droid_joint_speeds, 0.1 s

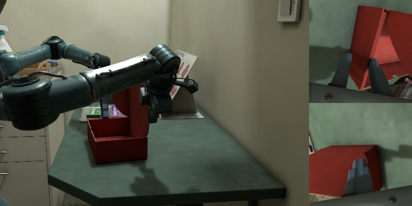R joints 94 32 -80 62 119 -85 22, 579 -126 939, -3 58 -81, 16 -80 -58, 0. L joints 113 55 -113 111 -62 56 -126, 444 145 873, 8 -51 -86, 12 -85 51, 31. Torso joints 245. Base. Camera 467 -985 1185, 13 96 -23, 99 -13 1

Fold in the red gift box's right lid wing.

[0.03, 0.50, -0.02, 1.21, -0.42, 0.56, 0.50, 1.00, 0.01, -0.01, 0.00, 0.01, 0.00, 0.00, 0.01, 0.73, 0.000, 0.000, 0.000, 0.00]
